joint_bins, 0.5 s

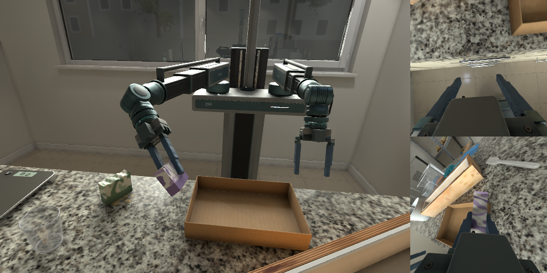R joints 16 136 149 51 -65 -20, 852 -220 1023, 59 57 -57, 11 -75 -65, 26. L joints 0 59 59 0 -71 0, 647 170 934, 33 0 -94, 0 -100 0, 80. Torso joints 670. Camera 1279 -99 1308, -91 -10 -40, -12 99 1

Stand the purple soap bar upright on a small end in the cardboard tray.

124 132 132 149 111 189 50 128 128 128 128 128 128 255 128
